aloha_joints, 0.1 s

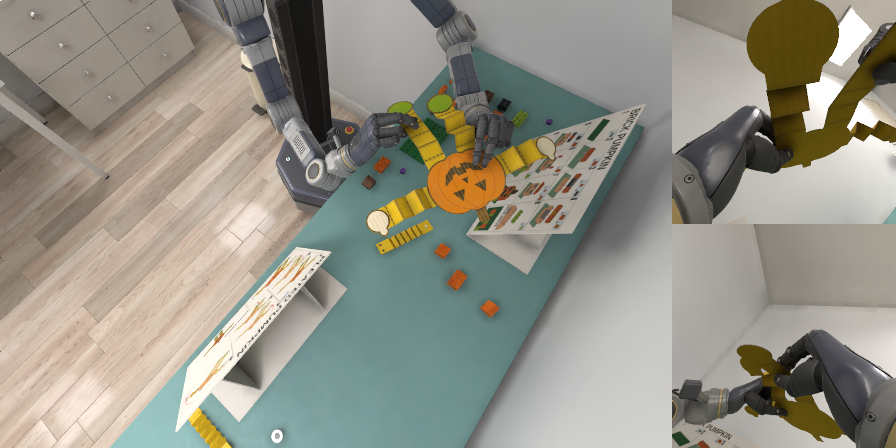R joints -1 33 3 70 127 -68 -96, 574 -26 346, 38 92 7, -9 -4 100, 0, tips 15 37 124, 24 51 126, 6 52 125, -10 40 66, -22 39 59. L joints 28 56 -66 65 35 28 21, 712 47 340, 78 -62 -11, -13 1 -99, 0, tips 15 -39 124, 23 -49 125, 6 -49 125, -10 -40 60, -20 -39 54. Torso joints 555. Base. Camera 910 -362 920, -35 14 -93, 47 88 -4
[0.490, 0.973, -1.157, 1.129, 0.616, 0.495, 0.374, 0.00, 0.015, -0.039, 0.124, 0.023, -0.049, 0.125, 0.006, -0.049, 0.125, -0.010, -0.040, 0.060, -0.020, -0.039, 0.054, -0.016, 0.580, 0.056, 1.220, 2.224, -1.195, -1.680, 0.00, 0.015, 0.037, 0.124, 0.024, 0.051, 0.126, 0.006, 0.052, 0.125, -0.010, 0.040, 0.066, -0.022, 0.039, 0.059, 0.555, 0.000, 0.000, 0.000]

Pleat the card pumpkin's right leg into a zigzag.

[0.490, 0.973, -1.157, 1.129, 0.616, 0.495, 0.374, 0.00, 0.019, -0.069, 0.108, 0.019, -0.033, 0.118, 0.004, -0.034, 0.116, -0.010, -0.041, 0.059, -0.019, -0.038, 0.054, -0.016, 0.580, 0.057, 1.219, 2.224, -1.195, -1.680, 0.00, 0.019, 0.066, 0.111, 0.020, 0.036, 0.120, 0.005, 0.040, 0.118, -0.010, 0.040, 0.063, -0.021, 0.039, 0.056, 0.555, 0.000, 0.000, 0.000]
